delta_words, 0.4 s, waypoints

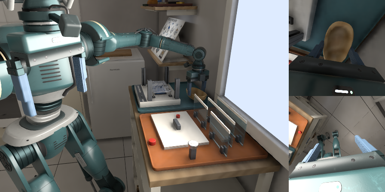R -166 159 370, 0 100 0, -49 0 -87, 110. L 273 444 1058, 0 100 0, 93 0 36, 76. Base. Camera 501, -1 40 92, 100 2 0

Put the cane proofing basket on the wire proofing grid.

R right 0 L left 39 up 124 away 12 cw 2 close 5 B500500500
